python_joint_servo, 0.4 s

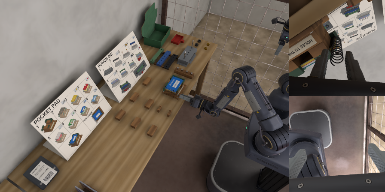R joints -13 -29 -5 105 -23 106 2, 201 -326 353, 0 0 -100, 0 -100 0, 110. L joints -38 76 -29 108 28 -78 -32, 605 67 66, 100 1 0, 0 80 60, 29. Torso joints 495. Base. Camera 342 1005 1196, 32 -55 -77, -86 -50 0
right.servo_j([-0.219, -0.507, -0.088, 1.828, -0.405, 1.849, 0.037])
right.gripper.move(0.110)
left.servo_j([-0.669, 1.330, -0.499, 1.885, 0.490, -1.366, -0.552])
left.gripper.move(0.029)
torso.move(0.495)
base.move(0.000, 0.000, 0.000)

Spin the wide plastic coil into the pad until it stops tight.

left.servo_j([-0.419, 1.240, -0.221, 1.884, 0.341, -1.477, 0.135])
